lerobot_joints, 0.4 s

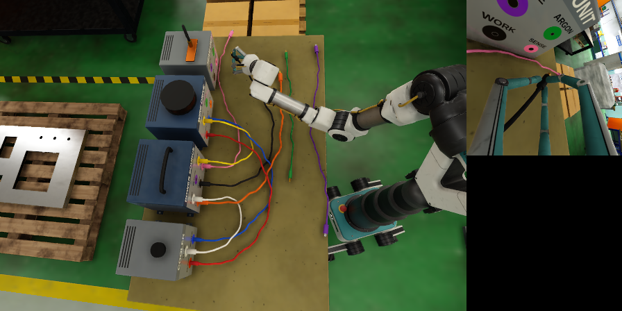R joints 13 14 38 90 -30 -59 98, 425 -806 77, 25 -81 -53, -75 -51 42, 13, tips 0 -13 198, 9 5 197, -13 9 199. Torso joints 409. Base. Camera 541 16 1089, 2 -34 -94, -96 27 -12
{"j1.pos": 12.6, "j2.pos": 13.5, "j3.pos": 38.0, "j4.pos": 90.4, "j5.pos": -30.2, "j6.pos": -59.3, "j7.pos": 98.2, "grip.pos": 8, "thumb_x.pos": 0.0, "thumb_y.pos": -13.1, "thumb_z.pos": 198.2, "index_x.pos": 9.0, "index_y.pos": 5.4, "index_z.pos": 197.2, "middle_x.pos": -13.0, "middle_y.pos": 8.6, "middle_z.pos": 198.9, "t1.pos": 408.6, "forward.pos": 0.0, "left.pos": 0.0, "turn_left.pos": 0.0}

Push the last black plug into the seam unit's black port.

{"j1.pos": 1.9, "j2.pos": 16.1, "j3.pos": 37.3, "j4.pos": 99.8, "j5.pos": -9.1, "j6.pos": -54.9, "j7.pos": 83.9, "grip.pos": 0, "thumb_x.pos": 0.0, "thumb_y.pos": -0.5, "thumb_z.pos": 193.5, "index_x.pos": -1.8, "index_y.pos": -0.4, "index_z.pos": 193.2, "middle_x.pos": 3.9, "middle_y.pos": -6.4, "middle_z.pos": 190.9, "t1.pos": 408.6, "forward.pos": 0.0, "left.pos": 0.1, "turn_left.pos": 0.0}
